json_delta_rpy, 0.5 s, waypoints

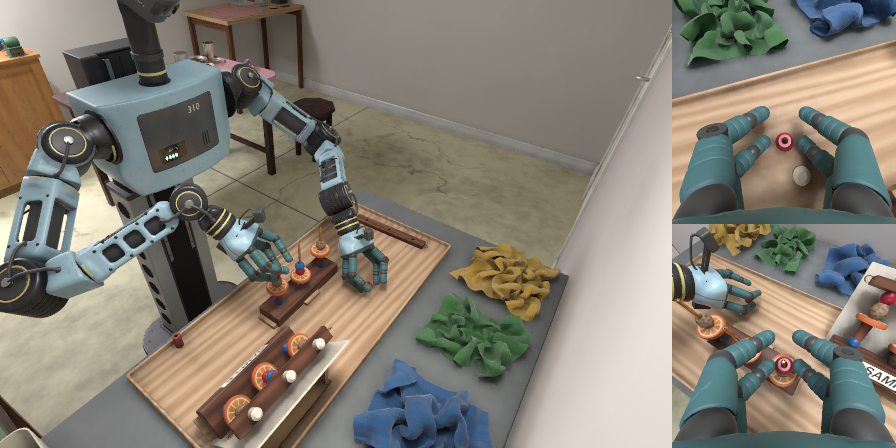R 487 -83 154, 63 36 -68, 50 -87 0, 17, tips 19 -17 131, 19 16 131, -19 17 131, -19 -17 131. L 612 97 33, 69 -25 -68, -34 -94 0, 29, tips 19 23 131, 19 -23 131, -19 -23 131, -19 23 131. Base. Camera 910 -486 736, -45 64 -63, 81 59 2

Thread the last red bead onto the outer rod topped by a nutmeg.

{"right": {"position": {"x": -0.2, "y": 0.0, "z": -3.1}, "rotation": {"roll": -0.1, "pitch": 0.0, "yaw": 0.0}, "thumb": {"thumb_x": 0.0, "thumb_y": 0.1, "thumb_z": 0.3}, "index": {"index_x": 0.0, "index_y": 0.5, "index_z": 0.2}, "middle": {"middle_x": 0.0, "middle_y": -8.1, "middle_z": -2.1}, "ring": {"ring_x": 0.0, "ring_y": 9.7, "ring_z": -3.1}}, "left": {"position": {"x": 0.0, "y": 0.3, "z": -0.7}, "rotation": {"roll": -0.1, "pitch": 0.1, "yaw": 0.0}, "grip": 0.27, "thumb": {"thumb_x": 0.0, "thumb_y": 0.1, "thumb_z": 0.0}, "index": {"index_x": 0.0, "index_y": -0.4, "index_z": 0.1}, "middle": {"middle_x": 0.0, "middle_y": 0.1, "middle_z": 1.0}, "ring": {"ring_x": 0.0, "ring_y": 0.7, "ring_z": 0.2}}}
